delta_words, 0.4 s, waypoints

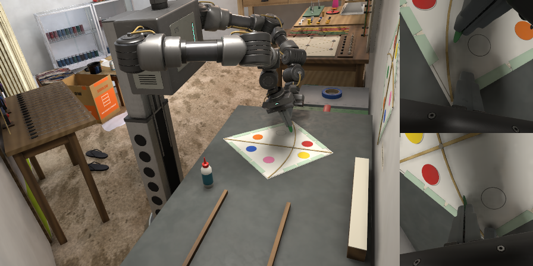R 276 663 1124, 34 93 -17, -83 38 41, 0. L 289 697 1195, -24 81 -53, -91 0 42, 0. Base. Camera 713, -7 50 86, 99 14 0

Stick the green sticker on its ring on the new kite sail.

R left 17 down 12 away 8 tipaway 1 ccw 1 tipleft 1 L down 3 away 1 tipaway 0 B500500500
